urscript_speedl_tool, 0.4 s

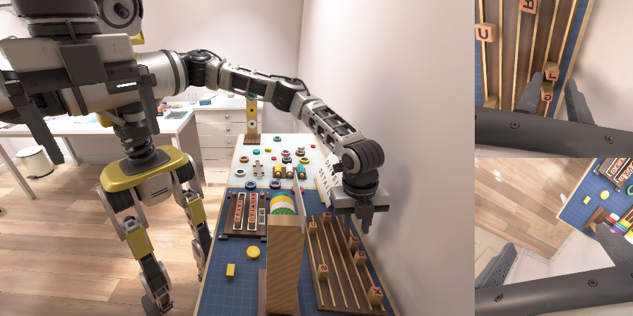R -180 116 267, 0 100 0, 78 0 63, 110. L 272 442 377, 15 99 -2, 98 -15 -12, 32. Base. Camera 526, -3 51 86, 100 5 0

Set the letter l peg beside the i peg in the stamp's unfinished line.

speedl(in_tool([0.000, 0.000, 0.000, 0.00, 0.00, 0.00]), a=5) # right
rq_move(0) # right
speedl(in_tool([0.000, -0.010, 0.070, 0.00, 0.00, 0.00]), a=5) # left
rq_move(180) # left
set_base([0.000, 0.000, 0.000])
